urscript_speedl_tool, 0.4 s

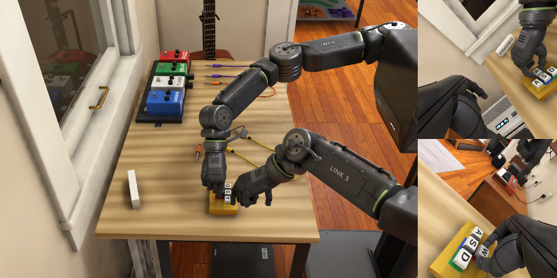R 17 758 709, 0 100 0, -5 0 -100, 6, tips 13 27 104, 13 53 105, 5 37 55, -9 35 48, -18 34 44. L 86 659 583, 0 100 0, 100 0 -2, 46, tips 13 0 105, 13 -79 105, 6 -37 62, -8 -34 55, -18 -33 50. Base. Camera 801, -1 63 78, 100 1 0

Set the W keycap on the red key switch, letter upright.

speedl(in_tool([0.000, 0.000, 0.000, 0.00, 0.00, 0.00]), a=5) # right
rq_move(231) # right
set_thumb([-0.001, -0.020, 0.004]) # right
set_index([-0.002, 0.018, 0.004]) # right
set_middle([0.000, 0.000, 0.000]) # right
set_ring([0.000, 0.000, 0.000]) # right
set_little([0.000, 0.000, 0.000]) # right
speedl(in_tool([0.000, 0.000, 0.000, 0.00, 0.00, 0.00]), a=5) # left
rq_move(110) # left
set_thumb([0.000, 0.000, 0.000]) # left
set_index([0.000, 0.000, 0.000]) # left
set_middle([0.000, 0.000, 0.000]) # left
set_ring([0.000, 0.000, 0.000]) # left
set_little([0.000, 0.000, 0.000]) # left
set_base([0.000, 0.000, 0.000])
